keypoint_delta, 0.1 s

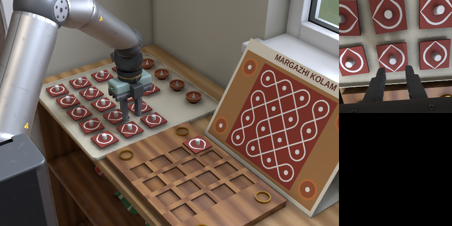R -109 782 1151, 0 100 1, 82 0 57, 31. Camera 851, 0 56 83, 100 0 0

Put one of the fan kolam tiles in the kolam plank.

R492505504502500498502500499
